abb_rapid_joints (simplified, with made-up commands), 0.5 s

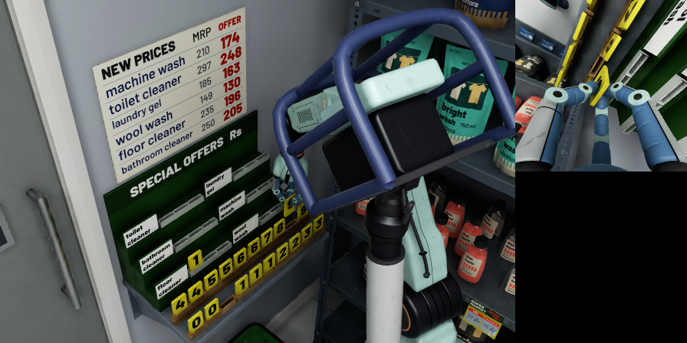R joints 19 15 105 4 51 -21, 426 -145 989, 0 0 -100, 100 -1 0, 2, tips 0 -13 147, 6 4 146, -5 4 146. Torso joints 257. Base. Camera -254 697 1954, 54 -56 -63, -73 -69 0
MoveAbsJ [18.7,15.4,105.1,3.9,51.1,-20.5], v10, fine, tool0;
g_MoveTo 1.7;
Set_thumb [0.0,-12.5,146.6];
Set_index [5.8,4.3,146.1];
Set_middle [-5.5,4.1,146.4];
Set_torso [256.7];
Set_base [0.0,0.0,0.0];

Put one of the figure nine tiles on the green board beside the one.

MoveAbsJ [8.1,11.9,100.4,2.4,59.0,-8.8], v300, fine, tool0;
g_MoveTo 1.8;
Set_thumb [0.0,2.4,139.0];
Set_index [-10.0,-5.9,134.4];
Set_middle [10.5,-6.9,134.4];
Set_base [-0.1,0.1,0.0];
